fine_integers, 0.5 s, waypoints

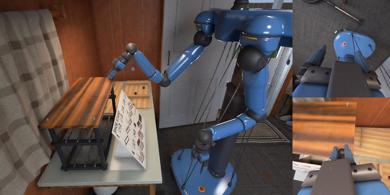R 690 -221 1130, 68 6 -73, 9 -100 0, 23. L 230 232 713, 0 0 -100, 10 -100 0, 94. Base. Camera 651 804 1549, -17 -85 -50, -98 19 -1
69039,-22054,113036,-28949,-1259,-11360,2263,23019,23155,71291,31374,1545,-12,9400,0,0,0

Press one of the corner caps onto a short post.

69466,-22226,111054,-29211,-1264,-10696,14,23169,23109,71263,31382,1546,-44,9400,2,-10,1
